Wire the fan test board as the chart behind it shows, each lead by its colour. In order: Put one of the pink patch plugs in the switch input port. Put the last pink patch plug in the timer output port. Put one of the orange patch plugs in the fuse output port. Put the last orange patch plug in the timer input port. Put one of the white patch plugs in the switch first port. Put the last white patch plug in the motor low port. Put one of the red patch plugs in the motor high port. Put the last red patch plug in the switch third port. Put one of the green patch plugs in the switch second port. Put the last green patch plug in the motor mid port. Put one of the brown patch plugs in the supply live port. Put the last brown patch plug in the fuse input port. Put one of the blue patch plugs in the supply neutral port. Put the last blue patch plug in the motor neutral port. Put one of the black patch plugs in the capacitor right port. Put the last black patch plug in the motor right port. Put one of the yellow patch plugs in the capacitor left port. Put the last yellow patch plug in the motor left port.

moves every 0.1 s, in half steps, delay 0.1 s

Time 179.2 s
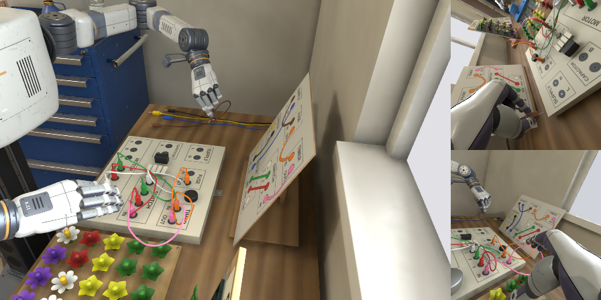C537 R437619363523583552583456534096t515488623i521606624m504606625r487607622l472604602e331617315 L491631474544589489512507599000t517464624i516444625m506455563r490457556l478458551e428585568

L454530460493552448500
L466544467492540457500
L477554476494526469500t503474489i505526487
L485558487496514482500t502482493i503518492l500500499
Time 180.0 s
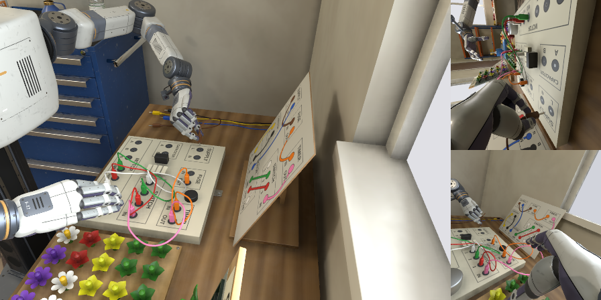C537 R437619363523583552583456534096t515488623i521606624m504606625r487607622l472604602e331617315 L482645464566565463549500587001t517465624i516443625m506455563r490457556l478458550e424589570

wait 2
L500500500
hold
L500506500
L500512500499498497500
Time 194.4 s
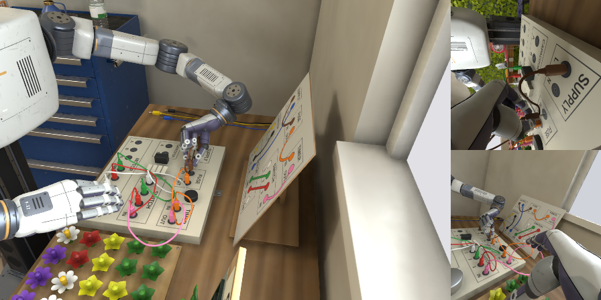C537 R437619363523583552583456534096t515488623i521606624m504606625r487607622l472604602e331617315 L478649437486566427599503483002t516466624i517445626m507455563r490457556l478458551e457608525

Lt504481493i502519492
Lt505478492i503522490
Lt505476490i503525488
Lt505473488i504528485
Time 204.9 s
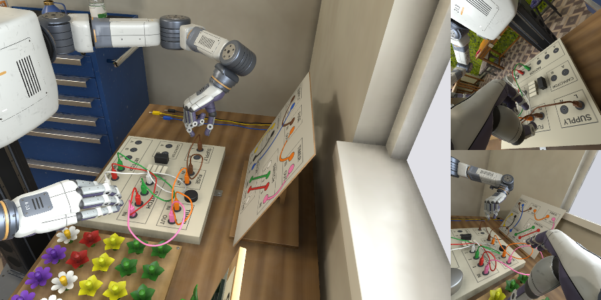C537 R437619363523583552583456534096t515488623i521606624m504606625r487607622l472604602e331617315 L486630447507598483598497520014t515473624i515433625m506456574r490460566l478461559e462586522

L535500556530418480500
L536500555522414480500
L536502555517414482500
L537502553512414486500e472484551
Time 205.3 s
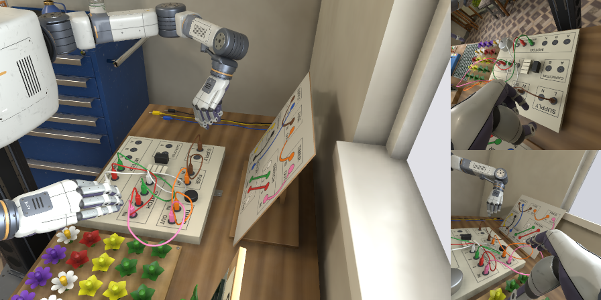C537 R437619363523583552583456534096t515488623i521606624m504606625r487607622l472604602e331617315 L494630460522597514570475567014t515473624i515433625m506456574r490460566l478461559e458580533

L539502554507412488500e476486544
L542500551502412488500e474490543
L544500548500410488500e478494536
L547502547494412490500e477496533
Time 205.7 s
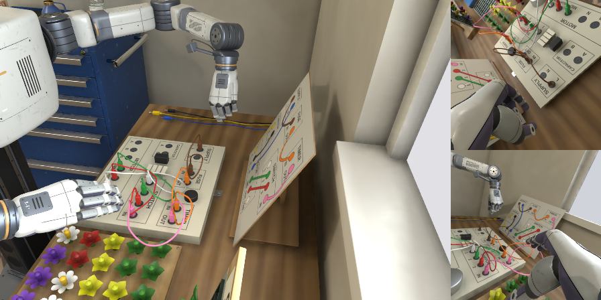C537 R437619363523583552583456534096t515488623i521606624m504606625r487607622l472604602e331616315 L502630472516593532517465592014t515473624i515433625m506456574r490460566l478461559e453577543

L551498544491412491500
L551500544490410490500
L549498543485410489500
L548500545483412490500
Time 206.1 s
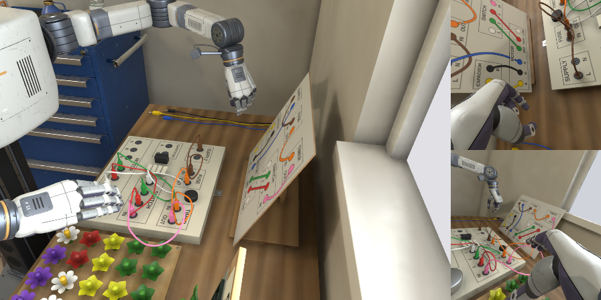C537 R437619363523583552583456534096t515488623i521606624m504606625r487607622l472604602e331617315 L511630481501594533457471585014t515473624i515433625m506456574r490460566l478461559e449577548

L548498545481414489500
L548500545480414491500e487500515
L546500544478414490500e488498514
L545498546477414487500
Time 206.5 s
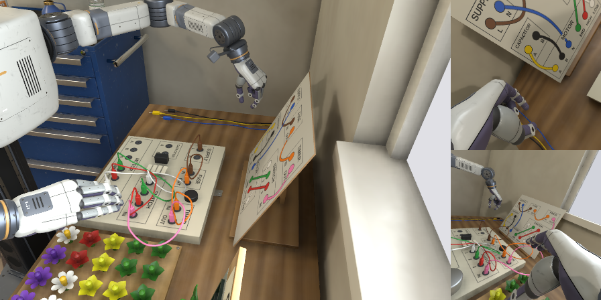C537 R437619363523583552583456534096t515488623i521606624m504606625r487607622l472604602e331617315 L521630490491598517413484547014t515473624i515433625m506456574r490460566l478461559e446578552

L544500545476414486500
L544502545474414485500
L543504542475414484500
L542510535478416483500e512506486
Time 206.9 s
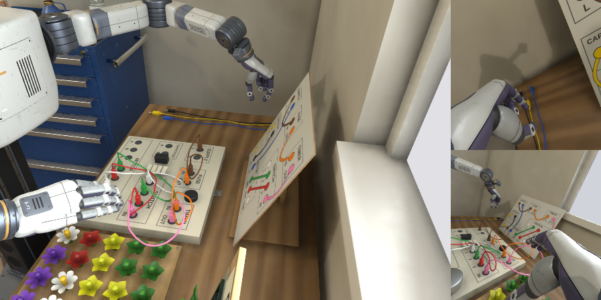C537 R437619363523583552583456534096t515488623i521606624m504606625r487607622l472604602e331617315 L530630498496600495401496490014t515473624i515433625m506456574r490460566l478461559e445579554

L541520525477414480500e519508479
L540530511478416478500e530514467
L540540502479416477500e537522450
L541546496482416474500e541526438
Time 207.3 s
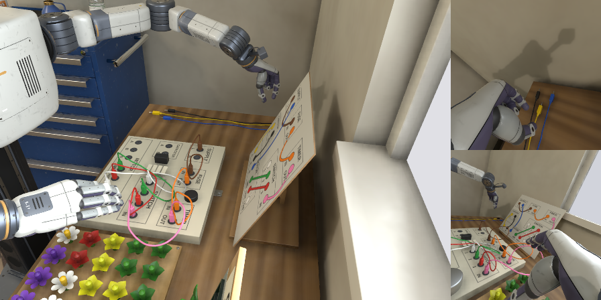C537 R437619363523583552583456534096t515488623i521606624m504606625r487607622l472604602e331617315 L539633504516597482423501436014t515473624i515433625m506456574r490460566l478461559e448581550

L538550494485420473500e546534427
L534554492487432474500e541536427
L533558494489444478500
L528556495494464483500
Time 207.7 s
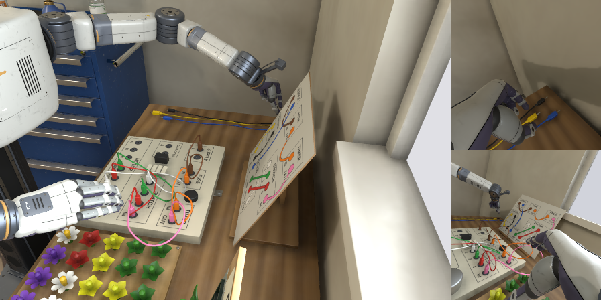C537 R437619363523583552583456534096t515488623i521606624m504606625r487607622l472604602e331617315 L548643503542590488468502405014t515473624i515433625m506456574r490460566l478461559e456588536

L521552496496482486500
L514538499499492490500
L509524500498498495500
L504512497
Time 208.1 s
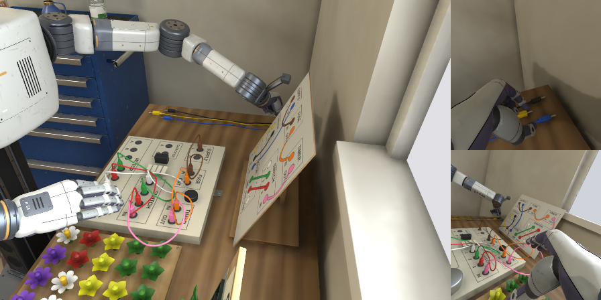C537 R437619363523583552583456534096t515488623i521606624m504606625r487607622l472604602e331617314 L553653502552585493486501401014t515473624i515433625m506456574r490460566l478461559e459594527

hold
hold
hold
L506504501498500495500
L513510498499502490500
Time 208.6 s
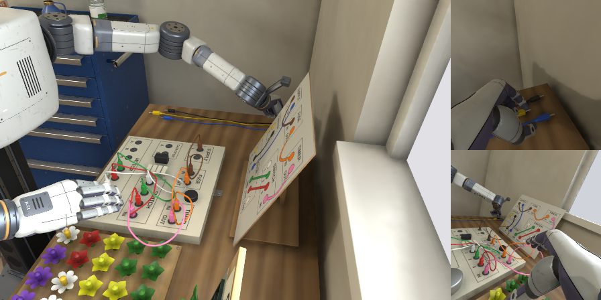C537 R437619363523583552583456534096t515488623i521606624m504606625r487607622l472604602e331617314 L554655502553584493486500401014t515473624i515433625m506456574r490460566l478461559e459595527

L523520497498502483500
L526526494496504479500
L523530497496504482500
L515526497498502487500
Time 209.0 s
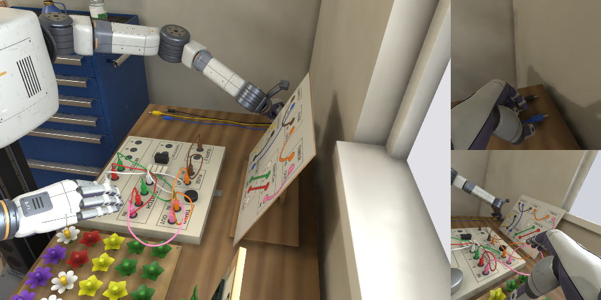C537 R437619363523583552583456534096t515488623i521606624m504606625r487607622l472604602e331617314 L558658501562578490484500401014t515473624i515433625m506456574r490460566l478461559e459598526

L507518499
L504510500t500496500i500504500
L502506501e504496493
L500506500t500496500i500505500
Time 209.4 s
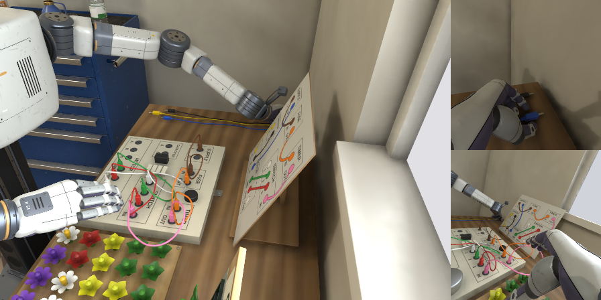C537 R437619363523583552583456534096t515488623i521606624m504606625r487607622l472604602e331617314 L561662501566575489483500401013t515472624i515433625m506456574r490460566l478461559e459601524

Lt500496500i501505500
L500506500i501505500
Lt500496500i501505500
Lt500496500i500505500
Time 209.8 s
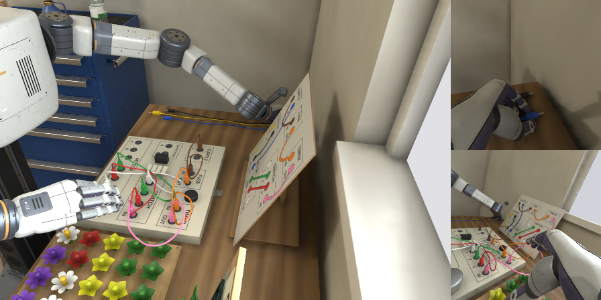C537 R437619363523583552583456534096t515488623i521606624m504606625r487607622l472604602e331617315 L561662501566575489483500401004t515467624i516440625m506456574r490460566l478461559e460600523

Lt499500500i500502500
Lt500494498i501507497m500500499r500500499
Lt501486495i502514494m500500497r500500497l501500497
L500502500t503477491i504522490
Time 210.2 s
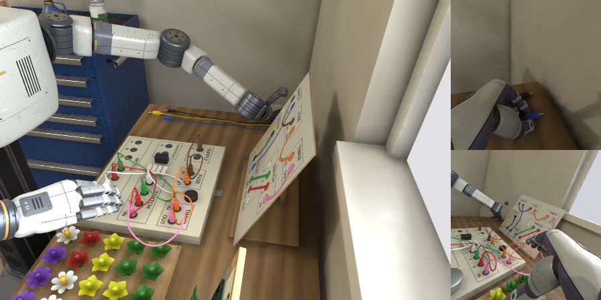C537 R437619363523583552583456534096t515488623i521606624m504606625r487607622l472604602e331617315 L561662501566575489483500401002t515466624i516442626m506456574r490460566l478461559e460600523

L498496499499500502500t504471487i505526487m500500497r500500497
L496482500501500507500m500500497r500500497l501499498
L492460502502500513500t503474489i505524488m500500497l501499498
L484444505503504523500t502483494i503517493m500500497r500500497l500499498
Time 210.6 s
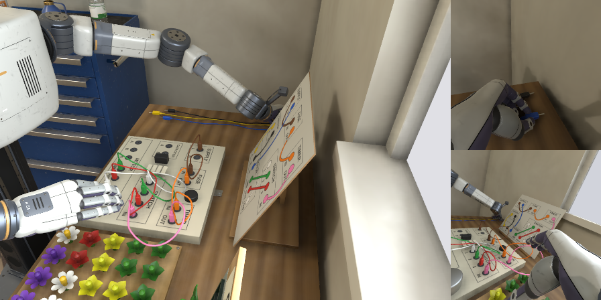C537 R437619363523583552583456534096t515488623i521606624m504606625r487607622l472604602e331617315 L560661501564576489483500401000t515464624i516443625m506456570r490460562l479461556e460599524

L471436507508512534500t502488496i502512496m500500497l500500498
L464440507511526545500m500500497r500499497l500500498
L456448510514538553500t502486495i501514494m500500497l500499498
L450460511512550557500t503483494i503518493m500500497r500499498l500499498e489456535
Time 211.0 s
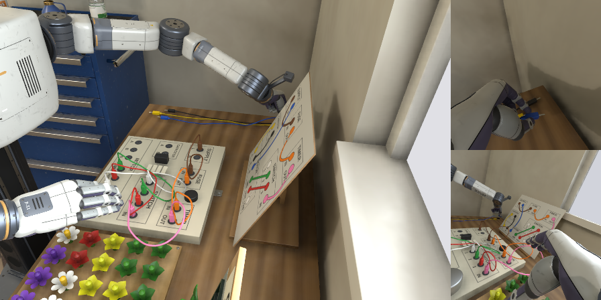C537 R437619363523583552583456534096t515488623i521606624m504606625r487607622l472604602e331617315 L554650502544589489474501403000t515464624i517443625m506456566r490460559l479460553e459592529

L448472510511560559500t503480492i504521491m500499498r500499498e490462531
L450480511508566555500t503477491i503523490m500499498l500499499e488470530
L449484508506570554500t503484495i502516494r500499499l500499499
L449484508502574549500t502488496i502512495
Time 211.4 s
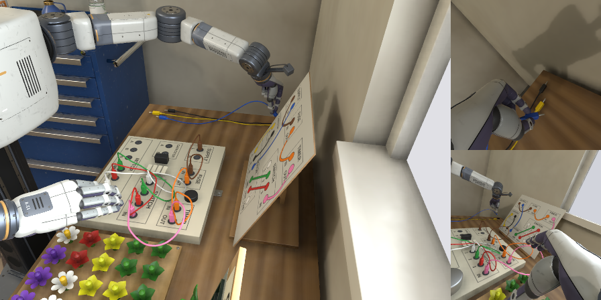C537 R437619363523583552583456534096t515488623i521606624m504606625r487607622l472604602e331617314 L542644504501599488440491420000t515464624i516443625m507455563r490458557l478459551e457584536

L449484508500576546500i501513495r499499499
L449484506497578542500
L451482498496580539500
L451482489492582535500
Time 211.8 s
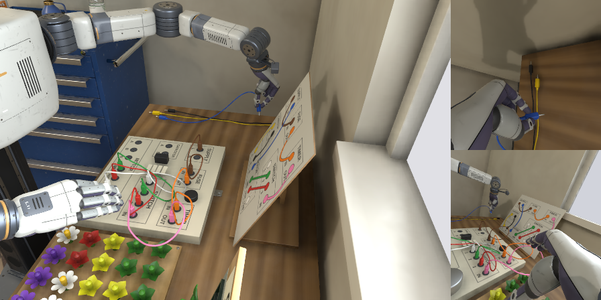C537 R437619363523583552583456534096t515488623i521606624m504606625r487607622l472604602e331617314 L530640506465594497415467460001t515465624i516443625m507455562r490457556l478458551e454582540

L454482479490580531500e501492498
L458480469486582529500e505488491
L461476460484584525500t503487496
L460476457481584521500
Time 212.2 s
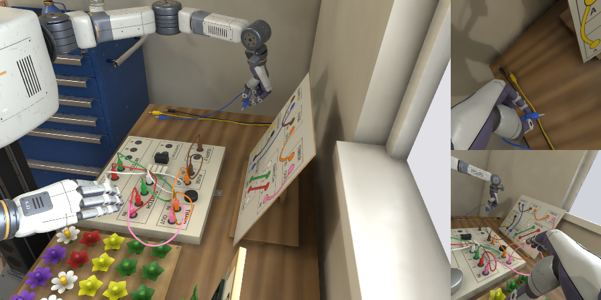C537 R437619363523583552583456534096t515488623i521606624m504606625r487607622l472604602e331617315 L520636503449584517416447512001t515465624i516443625m507455562r489457556l478458551e454581541

L460476457477584517500
L459476459474582513500t502486495i502514494
L459474459472582509500t502482494i503517493
L459474459471582507500t503479492i504520491
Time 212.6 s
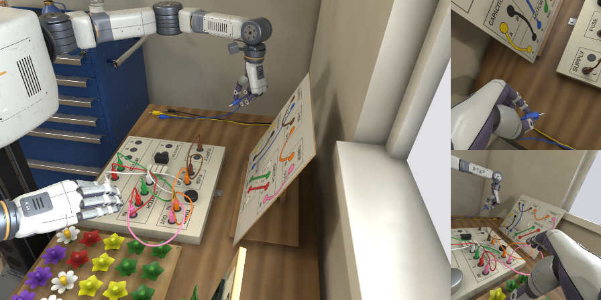C537 R437619363523583552583456534096t515488623i521606624m504606625r487607622l472604602e331617315 L512631495454582534446444563001t516465624i516443625m507455562r489457556l478458551e455581539

L460474461468580505500t503477490i504522490e501502503
L460472461465580501500t504474489i505525488e494502506
L458472465463578497500t504472487i506528486e495504509
L458474465459576495500e490510513
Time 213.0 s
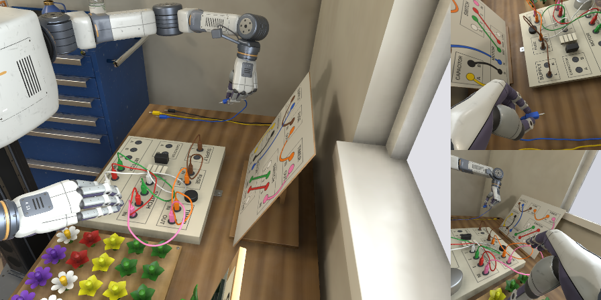C537 R437619363523583552583456534096t515488623i521606624m504606625r487607622l472604602e331617315 L504626487472589536494461592000t516464624i517443625m507455562r489457556l478458551e455582539

L457476467457576492500e493512512
L460476469456574489500e489514515
L461476467452572487500e490518513
L464482466451568486500e491520511
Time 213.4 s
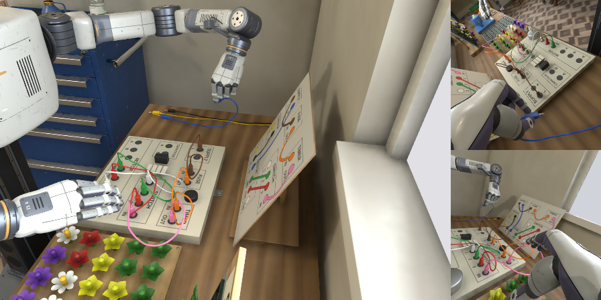C537 R437619363523583552583456534096t515488623i521606624m504606625r487607622l472604602e331617315 L497621479494598517543487589000t516464624i516443625m507455562r489457556l478458551e453584542

L465488464448568482500e491518511
L468492464445566479500
L470494460444564478500
L472500459442560477500
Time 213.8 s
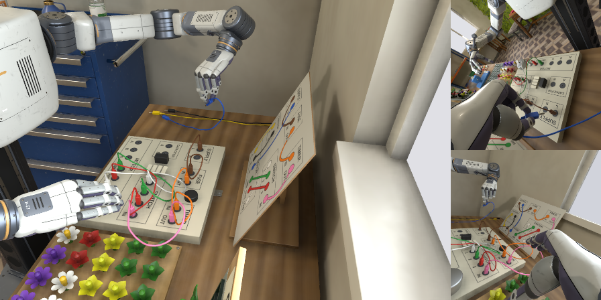C537 R437619363523583552583456534096t515488623i521606624m504606625r487607622l472604602e331617315 L490617470506598481580507560000t516464624i516443625m507455562r489457556l478458551e451588544

L473502458440556476500
L476510461441552474500
L480522466449544476500
L485542473460534482500
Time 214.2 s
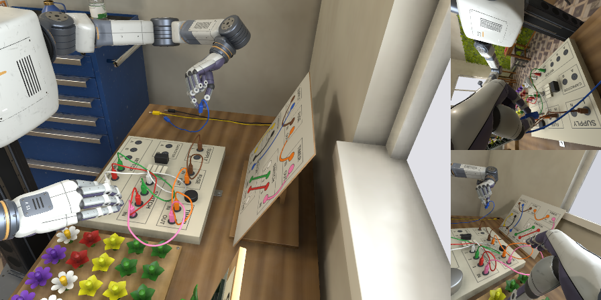C537 R437619363523583552583456534096t515488623i521606624m504606625r487607622l472604602e331617315 L484617460506580441598508520000t516463624i516443625m507455562r489457556l478458551e450595545

L490564481472522489500t502480492i504522490e494530499
L494582490485512494500t501488496i502514495r500499499e490530501
L497592498t501489496i502513495e491532500
L500588500r500499500e490534497
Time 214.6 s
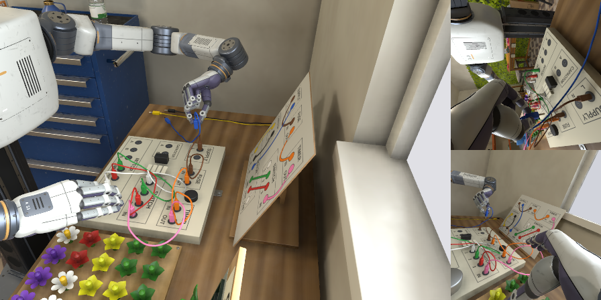C537 R437619363523583552583456534096t515488623i521606624m504606625r487607622l472604602e331617315 L481628456500565424600501501000t515464624i516443625m507455562r490457556l478458551e449602544

L502576501e493526496
L500556500e496518495
L500536500e497510498
L500518500
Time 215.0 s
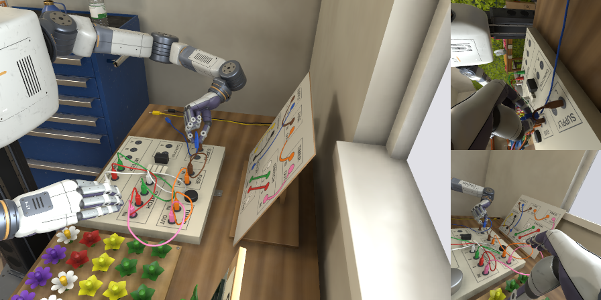C537 R437619363523583552583456534096t515488623i521606624m504606625r487607622l472604602e331617315 L481644456500565424600501501001t515465624i516443625m507455562r490456556l478458551e447608543

hold
hold
hold
L500506500501500503500
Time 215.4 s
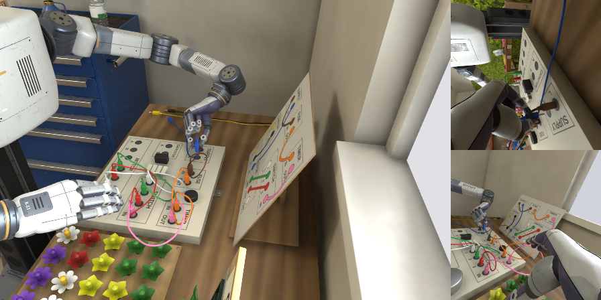C537 R437619363523583552583456534096t515488623i521606624m504606625r487607622l472604602e331617315 L481646456500565424600501501001t515465624i516443625m507455562r490456556l478458551e447609543

L500510500503500504500
L500514500
L502512501
L500512500
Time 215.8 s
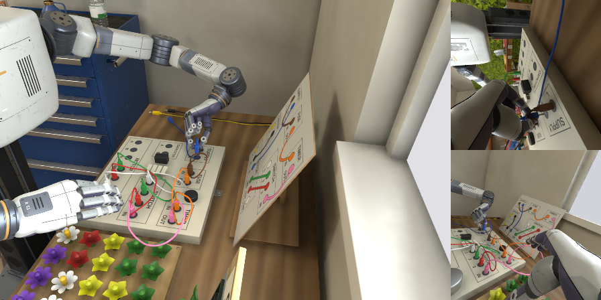C537 R437619363523583552583456534096t515488623i521606624m504606625r487607622l472604602e331617315 L481648456499566425600502501001t515465624i516443625m507455562r490456556l478458551e447609542

L500510500
hold
Lt502486495i503515494
Lt502483494i503518493
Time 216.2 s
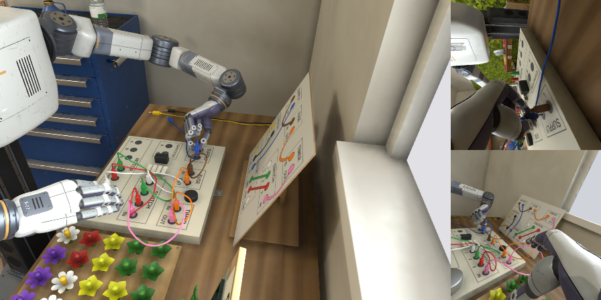C537 R437619363523583552583456534096t515488623i521606624m504606625r487607622l472604602e331617315 L481650456499566425600502501001t515465624i516443625m507455562r490456556l478458551e447610542

Lt503480492i504520491
Lt503477491i504523490
Lt503474489i505526487
L501504498499500502500t504472487i506528485
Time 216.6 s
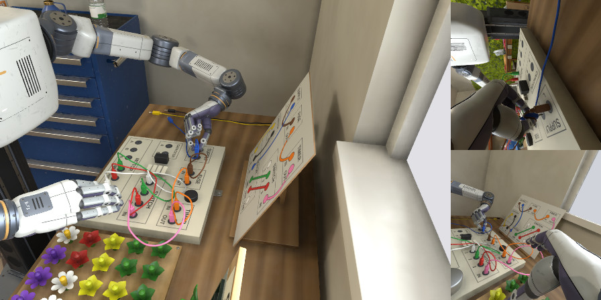C537 R437619363523583552583456534096t515488623i521606624m504606625r487607622l472604602e331617315 L481650456499566425600502501000t515464623i516443625m507455562r490456556l478458551e447610542

L501510498t504472487i505529485
L503514499501500507500
L503514499500500512500
L504516500500500516500
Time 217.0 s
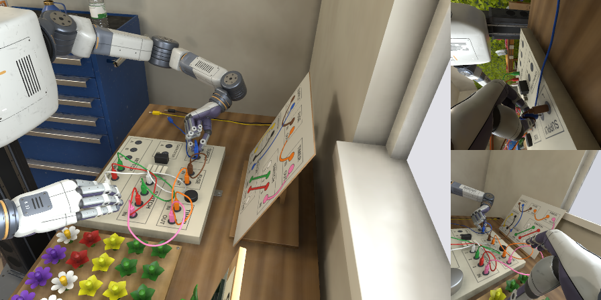C537 R437619363523583552583456534096t515488623i521606624m504606625r487607622l472604602e331617315 L481651456497566425600506501000t513463623i516443625m507455562r490456556l478458551e448611541

L504516500499500518500
L503516499501500514500
hold
hold
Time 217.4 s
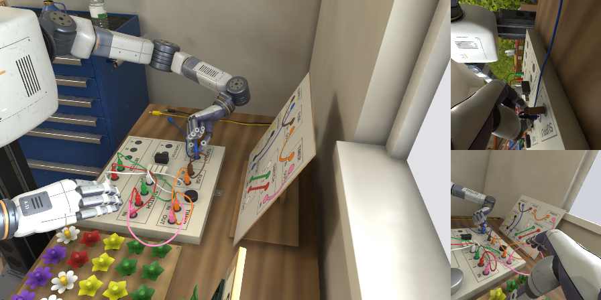C537 R437619363523583552583456534096t515488623i521606624m504606625r487607622l472604602e331617315 L481652456490565424599516501000t511463623i516443625m507455562r490456556l478458551e449613538

hold
L501506498t508475490i505526487m500500501r500501501l500501501
L500500500500500500500t506487496i502514494m500501505r500502503l501502503
L501492498502500501500t505501500i500500499m500501509r500501505l501502506
L501486494504500500500t504506501i499494500m500501509r500502505l501502507
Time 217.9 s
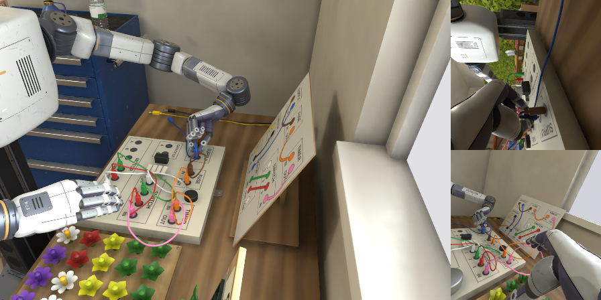C537 R437619363523583552583456534096t515488623i521606624m504606625r487607622l472604602e331617315 L481652456490565424599516501000t511464623i516443625m507456566r490458558l478460553e449613538

L500478491506502501500t504506501i499494500r500501503
L500476491506502501500t502499500i500500501m500500503r500501505l500500503
L501482494t501491498i501508498m499500500r500500503l501500500
L500492496503500502500t501485496i502515496m500500497r500500499l501499498
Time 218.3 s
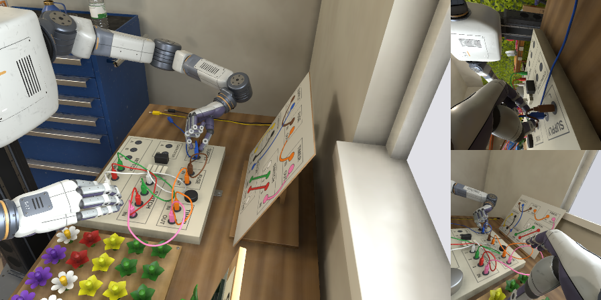C537 R437619363523583552583456534096t515488623i521606624m504606625r487607622l472604602e331617315 L482648455489568427599517500005t515467624i515439625m507456573r490460564l478461559e450611537

L501498498t500500501i500501499m500500501r500500501l500500501
L500502500t500498499i500504499m500501500r500501500l501500500
L500504500t501496499i501505499m500500497r500500497l500500498
L500506500m500500497r500500497l501500497
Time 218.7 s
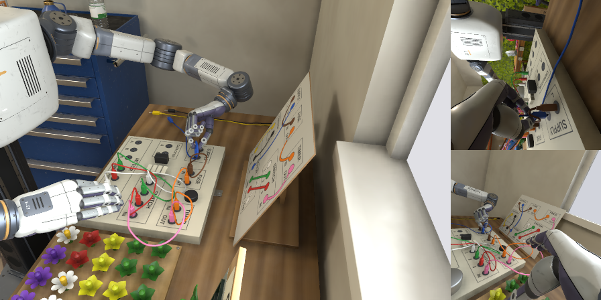C537 R437619363523583552583456534096t515488623i521606624m504606625r487607622l472604602e331617315 L482647454488568428598517501000t515463623i516444624m506457572r490460564l479461558e451611536

L502506501m500500497r500500497
L502508501t501493498i501508497m500500497r500500497l501499498
L502510501t502491497i502510496l500500498
L502512501t502489497i502512496m500500497r500499497l500500498e502496501
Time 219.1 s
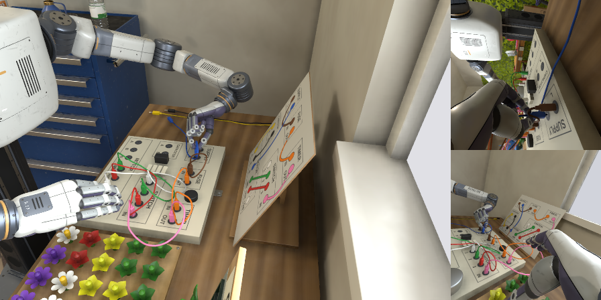C537 R437619363523583552583456534096t515488623i521606624m504606625r487607622l472604602e331617315 L482648454488568428598517501000t514461623i516445624m506456568r490460560l479460555e451611536

L503516502t503488496i502513495m500500497l500500498
L503518502t503486495i502516494m500500497r500499498l500499498
L503520502t504485494i503518493
L503522502m500499498r500499499l500499499
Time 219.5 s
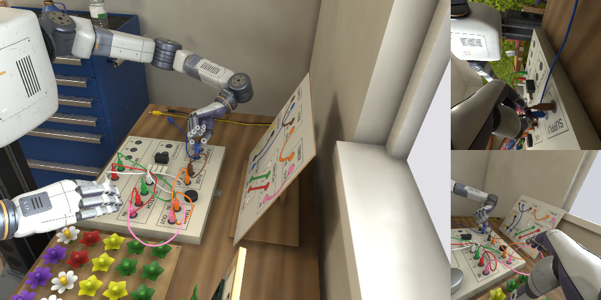C537 R437619363523583552583456534096t515488623i521606624m504606625r487607622l472604602e331617315 L482648454488568427599517500000t512460623i516444625m507456564r490459557l478460552e451610536

L505522503l500499499
L504518500
Lt504485495r499499499l500499499
L503516499
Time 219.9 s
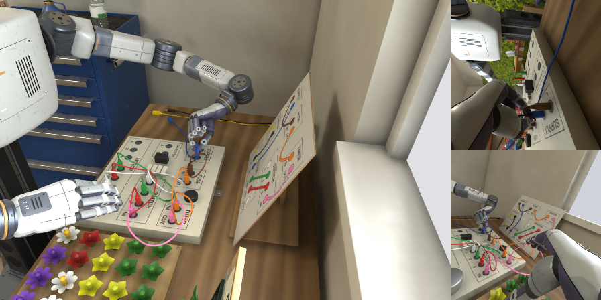C537 R437619363523583552583456534096t515488623i521606624m504606625r487607622l472604602e331617315 L482649455488568427598517500000t513459622i516444625m507455563r490458557l478459551e451611536

hold
L498516499i504520491
hold
hold
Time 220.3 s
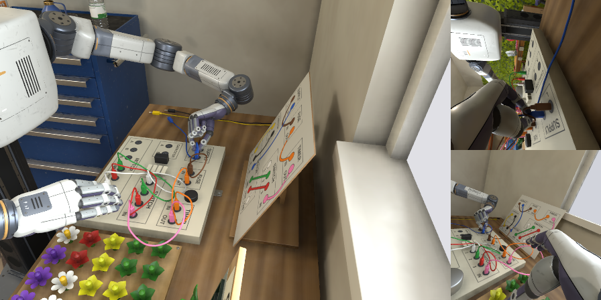C537 R437619363523583552583456534096t515488623i521606624m504606625r487607622l472604602e331617315 L482649455488568427598517500000t512459623i516444625m507455563r490457556l478458551e451611536

hold
Lt504487495i503517493m500500501r500500501l500501501
L500512500t503496498i501507497m500502503r500500503l501502502
L502506501t503507501i500496500m500500506r500502508l501501505
L501498503503500499500t503510501i499493500m500501506r500501506l501501505
L502484505505500498500t503515502i499489501r500501503
L501466510508500498500i499491500m500500502r500500502
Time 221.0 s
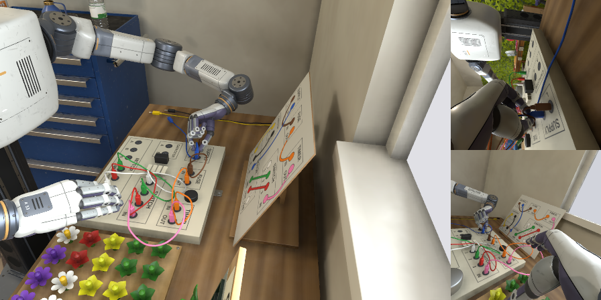C537 R437619363523583552583456534096t515488623i521606624m504606625r487607622l472604602e331617315 L482650455488569428598517501002t514465623i516440625m507456569r490459562l478460555e451611536

L502446513518500496500t500505500i499496500m500500502r500500502l500500502
L501436514532500495500t499500500
L496428519547500494500t500499500i500501500m499500502r500500502l500500502e520438497
L489426528557500493500t500499500m499500502
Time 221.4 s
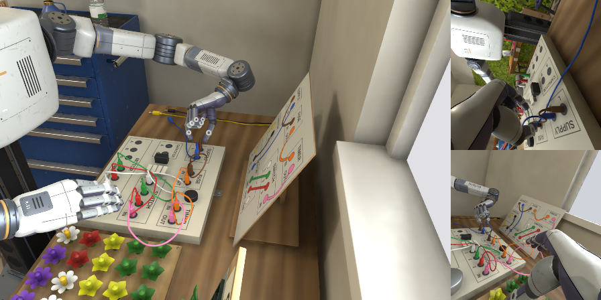C537 R437619363523583552583456534096t515488623i521606624m504606625r487607622l472604602e331617314 L483640458490578438599515503015t515474624i515432625m507457571r490459565l478460558e452605537

L481430547565498495500m500500502r500501501
L475442566566496496500m500500502l501501501
L473462588562492500500e496438523
L474480604560490504500e487430536
